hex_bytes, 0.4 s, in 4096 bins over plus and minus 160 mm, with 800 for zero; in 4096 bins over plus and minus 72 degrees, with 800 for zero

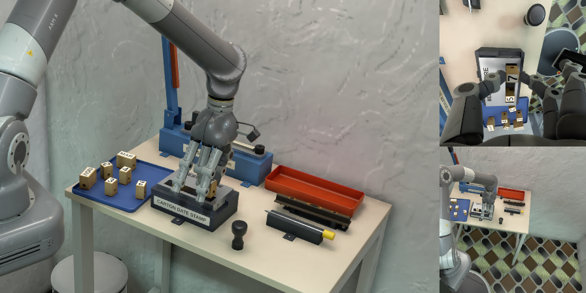R 38 785 1332, -4 100 -8, -51 -9 -85, 21, tips 0 -24 175, 30 95 176, 0 20 177, -30 105 172. Base. Camera 903, 3 46 89, 100 -7 0

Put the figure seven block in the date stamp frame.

80E7F9854804807801F58800800800800800800800800800800800800800800800
